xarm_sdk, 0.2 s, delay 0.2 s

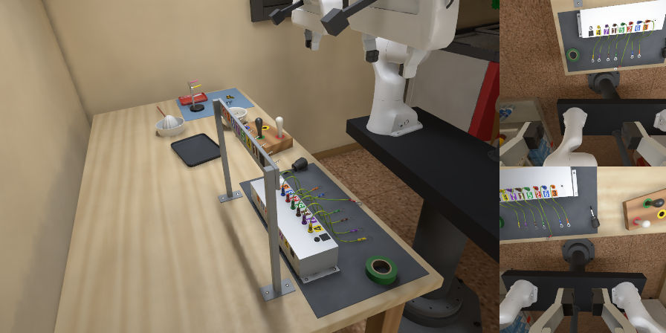R 527 -43 402, 6 0 -100, 3 -100 0, 17. L 545 301 440, 0 0 -100, 0 -100 0, 80. Camera 859 749 586, -15 -83 -53, -97 23 -9
right.set_servo_cartesian([526.8, -43.4, 401.8, 179.9, -3.4, 1.6])
right.set_gripper_position(185)
left.set_servo_cartesian([545.3, 301.4, 439.9, -180.0, 0.0, 0.0])
left.set_gripper_position(850)

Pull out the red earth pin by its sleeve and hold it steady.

right.set_servo_cartesian([568.8, 8.7, 323.1, 180.1, -7.2, 3.5])
left.set_servo_cartesian([545.4, 301.4, 439.8, -180.0, 0.0, 0.0])
